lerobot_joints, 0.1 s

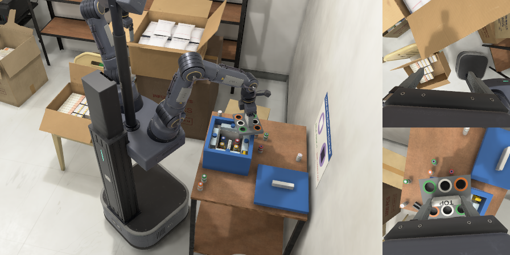R joints 8 1 -23 109 -21 54 15, 343 -443 226, 10 -8 -99, -59 -80 0, 69. L joints 28 -2 -4 98 -18 74 -29, 311 455 292, 0 0 -100, 0 -100 0, 110. Torso joints 512. Base. Camera -754 -1111 1436, 51 48 -72, 71 -71 2
{"right_j1.pos": 8.0, "right_j2.pos": 1.4, "right_j3.pos": -23.1, "right_j4.pos": 108.6, "right_j5.pos": -21.5, "right_j6.pos": 53.5, "right_j7.pos": 14.7, "right_grip.pos": 63, "left_j1.pos": 28.4, "left_j2.pos": -2.4, "left_j3.pos": -3.8, "left_j4.pos": 98.3, "left_j5.pos": -17.8, "left_j6.pos": 73.9, "left_j7.pos": -28.8, "left_grip.pos": 100, "t1.pos": 511.7, "forward.pos": 0.0, "left.pos": 0.0, "turn_left.pos": 0.0}

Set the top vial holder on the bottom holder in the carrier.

{"right_j1.pos": 7.3, "right_j2.pos": -5.7, "right_j3.pos": -21.8, "right_j4.pos": 115.4, "right_j5.pos": -26.2, "right_j6.pos": 55.1, "right_j7.pos": 28.6, "right_grip.pos": 55, "left_j1.pos": 28.4, "left_j2.pos": -2.4, "left_j3.pos": -3.8, "left_j4.pos": 98.3, "left_j5.pos": -17.7, "left_j6.pos": 73.9, "left_j7.pos": -28.8, "left_grip.pos": 100, "t1.pos": 511.7, "forward.pos": 0.0, "left.pos": 0.0, "turn_left.pos": 0.0}
